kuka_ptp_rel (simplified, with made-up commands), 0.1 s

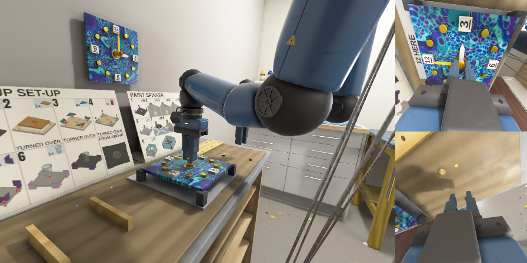R joints 18 -8 113 0 -104 0, 370 -307 938, 0 0 -100, -30 -96 0, 25. L joints -31 10 93 0 -103 -64, 435 0 939, 0 0 -100, -100 9 0, 15. Torso joints 816. Base. Camera 141 466 1136, 49 -85 -21, -86 -51 5

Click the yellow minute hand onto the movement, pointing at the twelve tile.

R: PTP_REL {A1 0.78, A2 -2.18, A3 0.14, A4 0.00, A5 2.01, A6 -0.78}
L: PTP_REL {A1 0.14, A2 0.11, A3 0.90, A4 0.02, A5 -1.04, A6 -0.13}
L: GRIP(30.5)
